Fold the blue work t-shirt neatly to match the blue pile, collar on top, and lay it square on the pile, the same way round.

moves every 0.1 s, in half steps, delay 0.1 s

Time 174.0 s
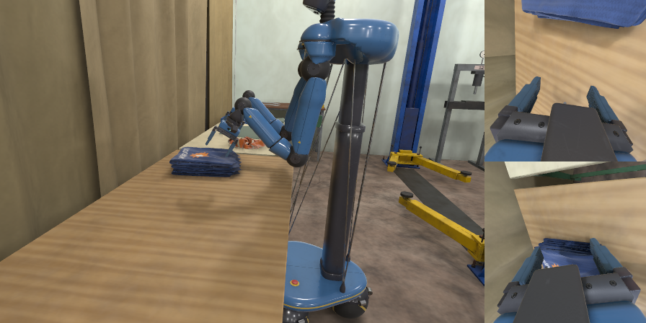C517 R483591715449586501586551499094e569588685 L476591590450587501587550498093e565590570

hold
hold
hold
hold
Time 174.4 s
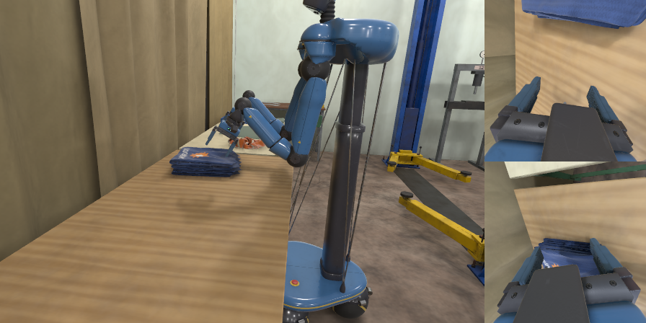C517 R483591715449586501586551499094e569588685 L476591590450587501587550498093e565590570

hold
hold
hold
hold
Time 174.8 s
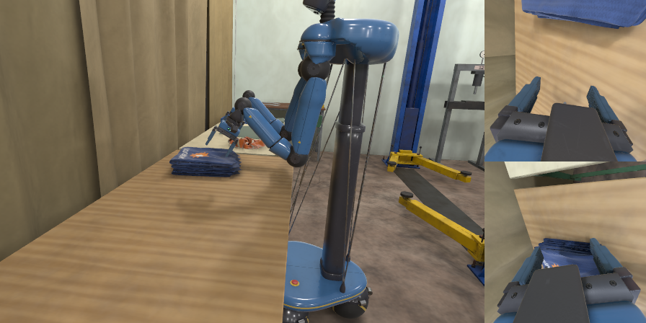C517 R483591715449586501586551499094e569588685 L476591590450587501587550498093e565590570

done
